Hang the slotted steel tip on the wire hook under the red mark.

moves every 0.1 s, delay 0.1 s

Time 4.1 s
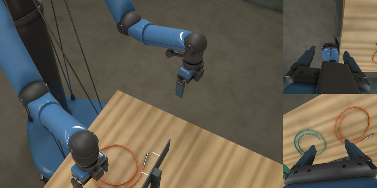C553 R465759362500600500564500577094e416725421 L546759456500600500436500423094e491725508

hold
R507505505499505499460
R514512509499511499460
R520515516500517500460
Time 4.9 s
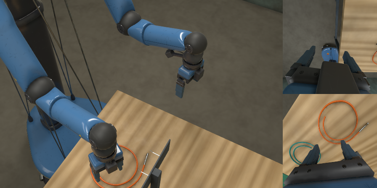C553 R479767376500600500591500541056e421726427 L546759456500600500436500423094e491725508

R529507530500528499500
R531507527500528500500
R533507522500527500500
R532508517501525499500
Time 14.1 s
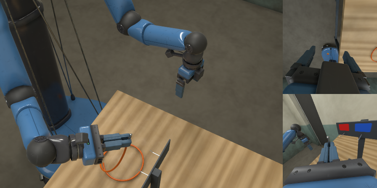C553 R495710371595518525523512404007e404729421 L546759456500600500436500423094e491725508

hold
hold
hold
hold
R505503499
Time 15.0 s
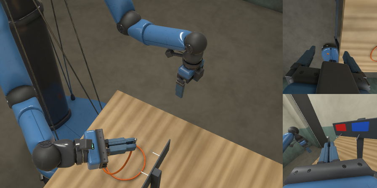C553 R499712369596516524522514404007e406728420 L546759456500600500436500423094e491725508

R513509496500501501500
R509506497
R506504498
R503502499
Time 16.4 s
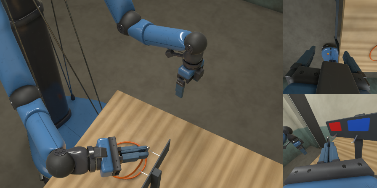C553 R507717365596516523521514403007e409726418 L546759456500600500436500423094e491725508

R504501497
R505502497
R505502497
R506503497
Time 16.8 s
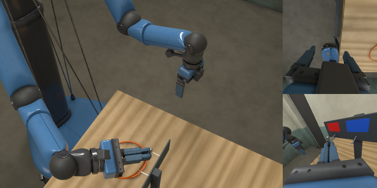C553 R509717364596516523521514403007e411725417 L546759456500600500436500423094e491725508

R506502497
R505501497
R505500497
R504501498
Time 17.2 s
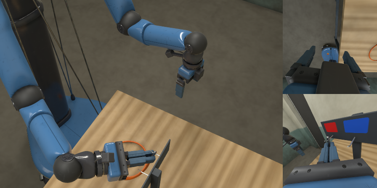C553 R511719363596516523521514403007e413723415 L546759456500600500436500423094e491725508

R503502498
R503501498
hold
hold
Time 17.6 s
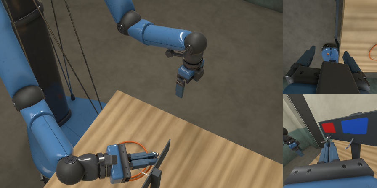C553 R513719362596516523521514403007e413722414 L546759456500600500436500423094e491725508

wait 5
R500499501500500500540
R500499501500500500540
R499500501500500500540
R499500500500500500540
R500500500500500500534
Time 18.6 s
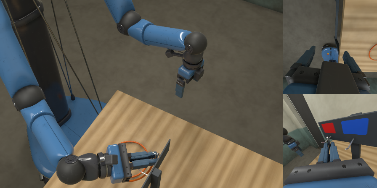C553 R513719362596517523521514403024e413722414 L546759456500600500436500423094e491725508

hold
hold
hold
R496499499
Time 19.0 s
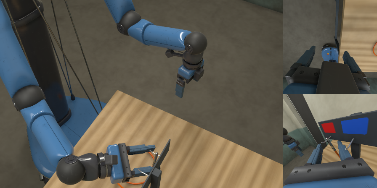C553 R513719362596517523521514403050e413722414 L546759456500600500436500423094e491725508

R489499498
R481498497
R475496497
R472493498
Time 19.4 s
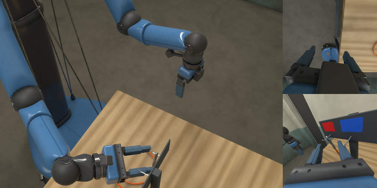C553 R509719361596517523521514403050e411723415 L547759456500600500436500423094e491725508

R469489500
R470487502
R474487502
R479490502
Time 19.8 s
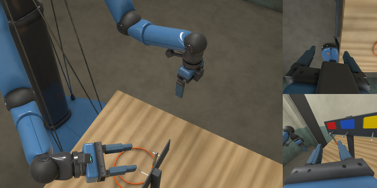C553 R496715361596517523521514403050e405726416 L546759456500600500436500423094e491725508

R485493501
R491495501
R496498500
hold
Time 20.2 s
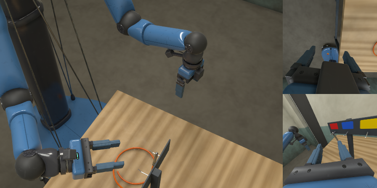C553 R488711361596517523521514403050e402728417 L546759456500600500436500423094e491725508

hold
hold
hold
hold
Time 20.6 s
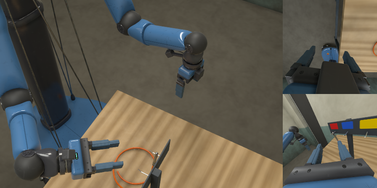C553 R488711361596517523521514403050e402728417 L546759456500600500436500423094e491725508

hold
hold
hold
hold
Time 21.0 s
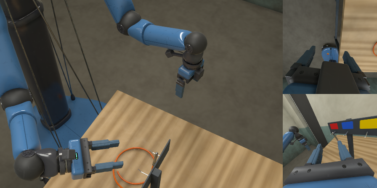C553 R488711361596517523521514403050e402728417 L546759456500600500436500423094e491725508

done
